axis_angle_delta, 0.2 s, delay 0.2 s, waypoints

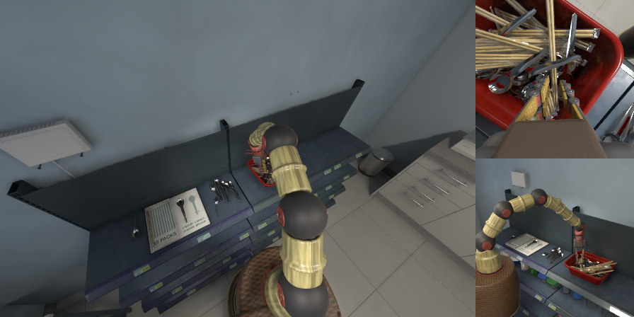R 673 -129 71, -15 -24 -96, -83 55 -1, 24. Base. Camera 58 175 957, 65 -13 -75, -20 -98 0

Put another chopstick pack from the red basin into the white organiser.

position: 0.0 0.0 -0.1; rotation: 0.73 0.45 0.51 0.1; gripper: 0.0
base: 0.0 -0.1 0.0
